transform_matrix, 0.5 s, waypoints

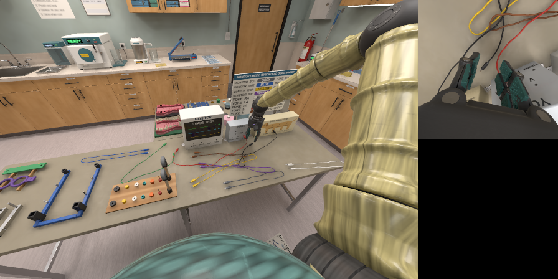R 726 -491 912, 2 -2 -100, 74 67 0, 44. Base. Head -16 42. Camera 130 -24 1516, 72 -21 -67, -28 -96 0
matrix: -0.672 0.741 0.017 0.726 0.741 0.672 -0.019 -0.491 -0.025 0.000 -1.000 0.912; gripper: 0.044
base: 0.000 0.000 0.000
head: -0.280 0.732

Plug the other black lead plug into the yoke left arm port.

matrix: -0.359 0.933 0.008 0.725 0.933 0.359 -0.019 -0.495 -0.020 0.000 -1.000 0.873
head: -0.278 0.731
